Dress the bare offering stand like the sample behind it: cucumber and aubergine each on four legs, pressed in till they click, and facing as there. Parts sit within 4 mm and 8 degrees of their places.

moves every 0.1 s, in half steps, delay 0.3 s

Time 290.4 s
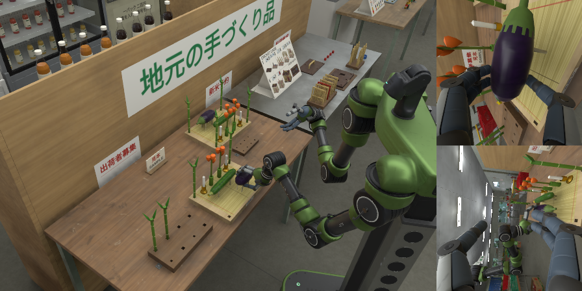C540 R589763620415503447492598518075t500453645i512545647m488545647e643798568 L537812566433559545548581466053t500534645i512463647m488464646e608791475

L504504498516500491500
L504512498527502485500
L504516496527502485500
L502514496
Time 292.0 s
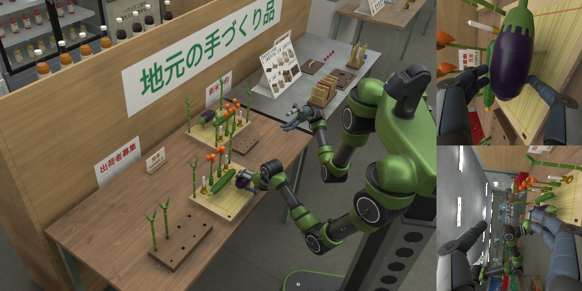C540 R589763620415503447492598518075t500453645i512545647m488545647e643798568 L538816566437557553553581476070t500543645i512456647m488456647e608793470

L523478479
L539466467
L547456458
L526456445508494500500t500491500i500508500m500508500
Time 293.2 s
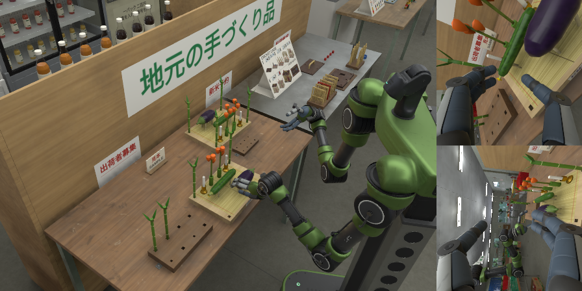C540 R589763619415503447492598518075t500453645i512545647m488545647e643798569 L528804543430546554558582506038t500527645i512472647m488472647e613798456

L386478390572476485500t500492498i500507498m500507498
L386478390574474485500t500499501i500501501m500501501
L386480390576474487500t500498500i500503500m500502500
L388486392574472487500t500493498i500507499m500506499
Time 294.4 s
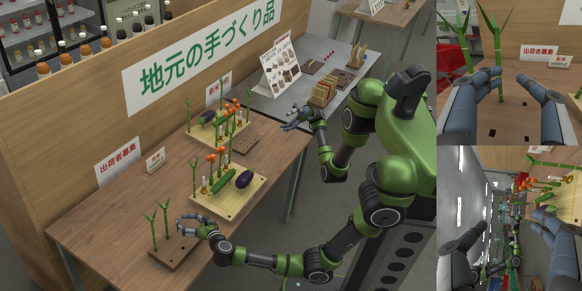C540 R589763619415503447492598518075t500453645i512545647m488545647e643798569 L469800493410505544544505590023t500521645i512480647m488481646e599796443

L470498513
hold
hold
hold
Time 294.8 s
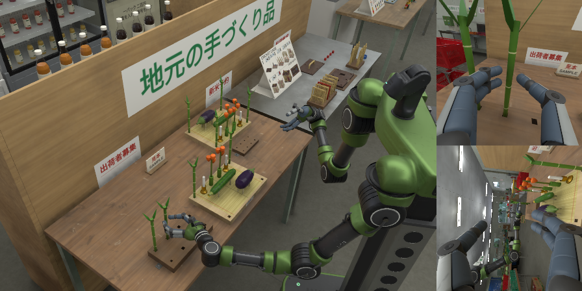C540 R589763620415503447492598518075t500453645i512545647m488545647e643798569 L457801494409505541541500591024t500521645i512480647m488481646e587791444

hold
L500496498t500496500i500504500m500503501
Li500505500m500504501
Lt500496500i500505500
Lt500496500i500505500m500506500
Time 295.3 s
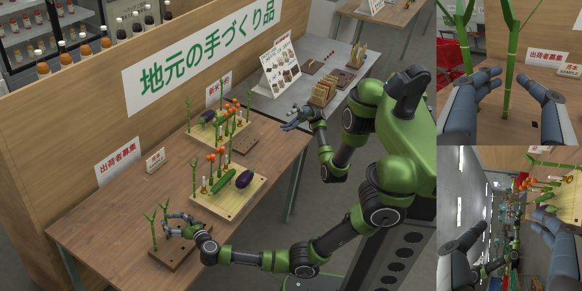C540 R589763619415503447492598518075t500453645i512545647m488545647e643798569 L457801494409505541541500591024t500521645i512480647m488481646e586790444

Lt500496500i500505500m500506500
L502498500t500496500i500505500m500506500
Lt500496500i500505500m500506500
L502494500t500499500i500501499m500502499
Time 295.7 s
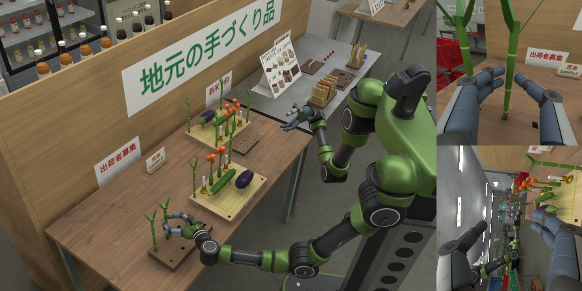C540 R589763619415503447492598518075t500453645i512545647m488545647e643798569 L457801494409505541541500591013t500516645i512486647m488486647e586790444

L502470498t500496498i500503498m500504498
L508446496t500493497i500505498m500506497
L537432483i500505498
L575438467
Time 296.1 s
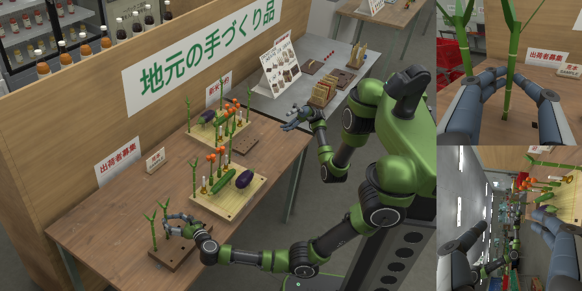C540 R589763619415503447492598518075t500453645i512545647m488545647e643798569 L457801495409505541541500591009t500515646i512488647m488489648e586790444

L614458454
L639476457502500502500
L646490493
L641494535
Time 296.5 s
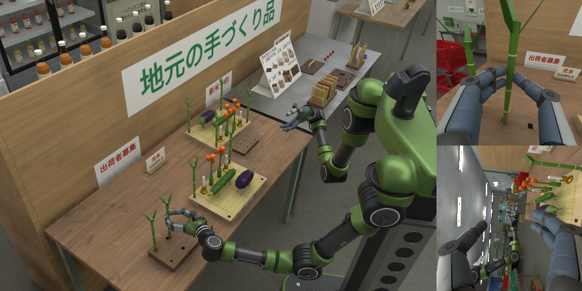C540 R589763620415503447492598518075t500453645i512545647m488545647e643798569 L461792492409506541541500591008t500514645i512489647m488489647e591793443

L631496579
L620494604
L612494618
L610492620
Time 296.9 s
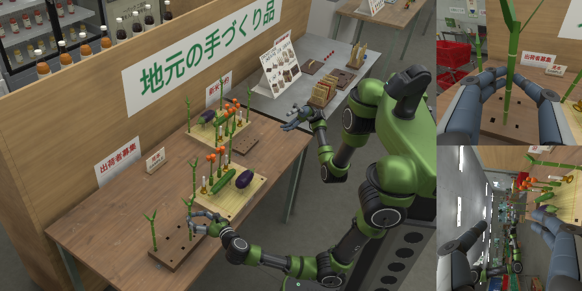C540 R589763619415503447492598518075t500453645i512545647m488545647e643798569 L484789490409505541541500591008t500514645i512489647m488489647e613799441

L610494620500500500500
L610494618
L608492620
L608492620
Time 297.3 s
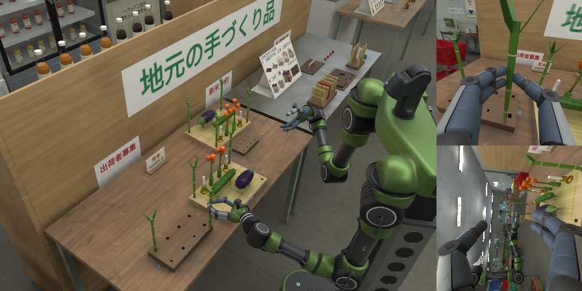C540 R589763620415503447492598518075t500453645i512545647m488545647e643798569 L504788508409505540540500591008t500514645i512489647m488489647e627800439

L608492620
L610492620
L610492620
L610490620
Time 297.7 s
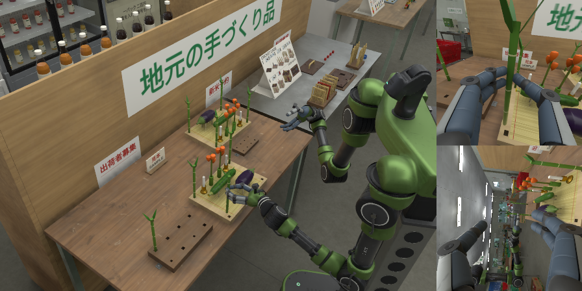C540 R589763620415503447492598518075t500453645i512545647m488545647e643798569 L522787529408505540540500592008t500514645i512489647m488489647e632800436

L610490620
L610492620
L610492620
L608492620
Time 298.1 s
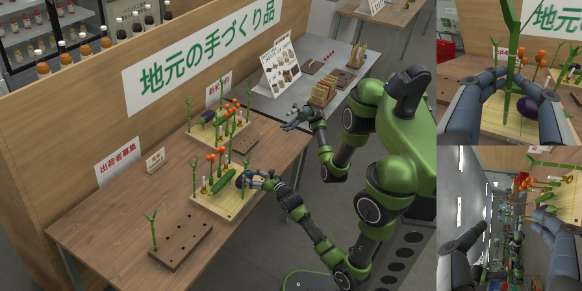C540 R589763620415503447492598518075t500453645i512545647m488545647e643798569 L540786549409505540540500592008t500514645i512489647m488489647e629800438

L600492620
L582494619
L537500595
L492506564
